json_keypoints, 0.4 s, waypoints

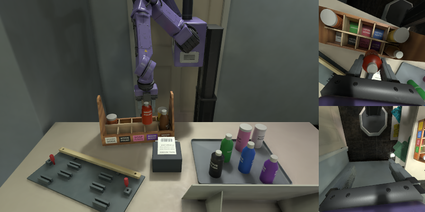R 346 -48 421, 0 0 -100, -13 99 0, 94. L 274 511 186, 2 -15 -99, -99 -17 0, 47. Base. Camera 206 1292 640, 1 -87 -49, -100 -1 -1
{"right": {"points": [345.1, -47.8, 540.8, 353.2, -104.1, 420.8, 337.8, 8.9, 420.9]}, "left": {"points": [271.2, 529.2, 304.9, 240.7, 505.7, 186.4, 307.2, 517.1, 186.2]}, "base": [0.0, 0.0, 0.000]}

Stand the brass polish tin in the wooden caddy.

{"right": {"points": [344.8, -48.3, 541.0, 352.9, -104.4, 420.8, 337.5, 8.6, 421.1]}, "left": {"points": [325.0, 445.4, 293.5, 299.5, 423.8, 174.7, 356.6, 430.7, 175.2]}}
